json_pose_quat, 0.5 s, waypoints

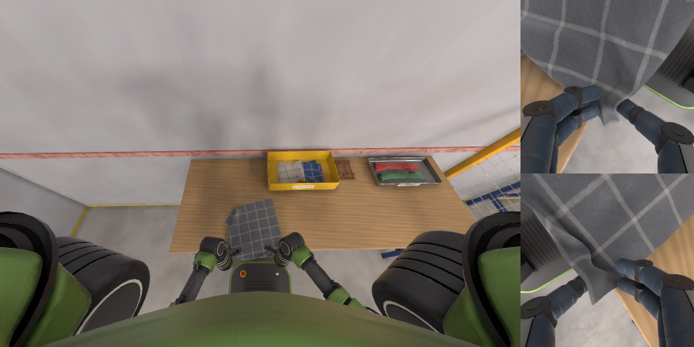R 233 -96 31, 33 0 -95, 88 -37 30, 20, tips 0 -20 146, 12 18 146, -12 18 147. L 217 156 30, 31 0 -95, -88 -38 -28, 15, tips 0 16 145, 12 -15 146, -12 -16 146. Base. Head 0 58. Camera 99 0 978, 53 0 -85, 0 -100 0
{"right": {"position": [0.233, -0.096, 0.031], "rotation": [0.092, 0.817, 0.553, 0.137], "gripper": 0.020, "thumb": [0.000, -0.020, 0.146], "index": [0.012, 0.018, 0.146], "middle": [-0.012, 0.018, 0.147]}, "left": {"position": [0.217, 0.156, 0.030], "rotation": [0.088, -0.821, 0.550, -0.128], "gripper": 0.015, "thumb": [0.000, 0.016, 0.145], "index": [0.012, -0.015, 0.146], "middle": [-0.012, -0.016, 0.146]}, "base": [0.000, 0.000, 0.000], "head": [-0.001, 1.014]}

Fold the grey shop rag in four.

{"right": {"position": [0.233, -0.096, 0.034], "gripper": 0.036, "thumb": [0.000, -0.028, 0.145], "index": [0.012, 0.026, 0.146], "middle": [-0.012, 0.026, 0.147]}, "left": {"position": [0.218, 0.156, 0.033], "gripper": 0.036, "thumb": [0.000, 0.027, 0.145], "index": [0.012, -0.026, 0.146], "middle": [-0.012, -0.026, 0.147]}}
